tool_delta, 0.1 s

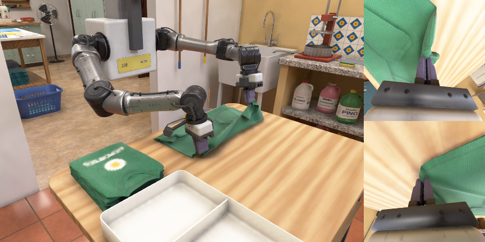R 72 447 764, 19 98 1, -48 8 88, 4. L 283 368 1026, 9 97 -21, 70 -21 -68, 2. Base. Camera 482, 1 42 91, 100 -1 0

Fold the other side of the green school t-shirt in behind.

R501503497500495492502 L499486498499501502498 B500500500
